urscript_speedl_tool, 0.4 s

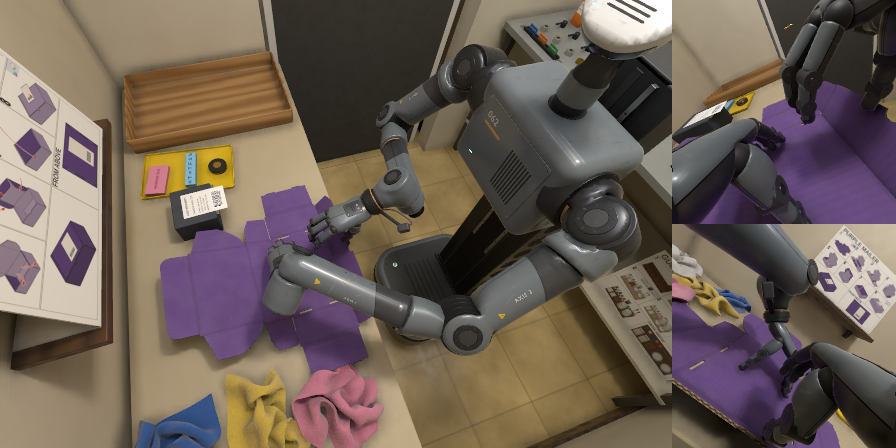R 14 775 385, -35 93 -10, -88 -36 -32, 67, tips 17 5 124, 27 88 125, 6 89 125, -16 89 121. L -74 839 342, 19 97 17, 44 7 -90, 96, tips 17 13 122, 29 -106 123, 6 -106 125, -18 -108 121. Base. Camera 857, 3 87 49, 100 -4 0

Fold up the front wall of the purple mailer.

speedl(in_tool([0.015, -0.018, 0.061, 0.67, 0.01, -0.02]), a=5) # right
rq_move(76) # right
set_thumb([0.000, 0.000, 0.000]) # right
set_index([0.000, 0.000, 0.000]) # right
set_middle([0.000, 0.000, 0.000]) # right
set_ring([0.000, 0.000, 0.000]) # right
speedl(in_tool([0.000, 0.000, 0.000, 0.00, 0.00, 0.00]), a=5) # left
rq_move(23) # left
set_thumb([0.000, 0.000, 0.000]) # left
set_index([0.000, 0.000, 0.000]) # left
set_middle([0.000, 0.000, 0.000]) # left
set_ring([0.001, 0.004, 0.000]) # left
set_base([0.000, 0.000, 0.000])
